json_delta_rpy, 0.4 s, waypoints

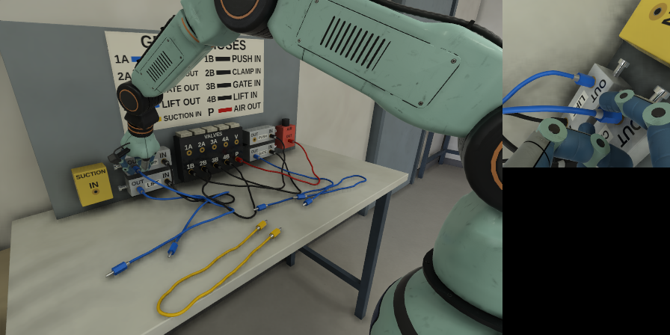R 706 195 120, 45 0 -89, 89 1 45, 33, tips 0 28 102, 20 11 147, -19 12 147. Base. Camera -42 385 413, 72 -58 -37, -63 -78 -1

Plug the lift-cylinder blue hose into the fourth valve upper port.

{"arm": {"position": {"x": -28.2, "y": 4.5, "z": 13.9}, "thumb": {"thumb_x": 0.0, "thumb_y": -0.1, "thumb_z": 0.1}, "index": {"index_x": -0.1, "index_y": 1.2, "index_z": 0.4}, "middle": {"middle_x": 0.4, "middle_y": -0.3, "middle_z": -0.1}}, "base": {"forward": -0.1, "left": 0.2, "turn_left": 0.0}}
